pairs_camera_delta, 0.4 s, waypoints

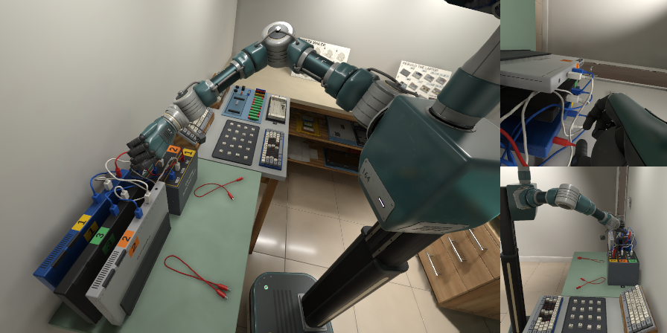R -314 -12 607, -88 46 9, 24 60 -76, 6, tips 18 32 106, 18 63 108, 6 43 74, -10 40 66, -21 39 59. Base. Camera 716, 16 -72 -68

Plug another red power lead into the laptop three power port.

position x=+0 y=-1 z=+1 grip=-1 thumb thumb_x=+0 thumb_y=+0 thumb_z=+0 index index_x=+0 index_y=+0 index_z=+0 middle middle_x=+0 middle_y=+0 middle_z=+0 ring ring_x=+0 ring_y=+0 ring_z=-1 little little_x=+0 little_y=+0 little_z=+0 | base forward=+0 left=+0 turn_left=+0.0
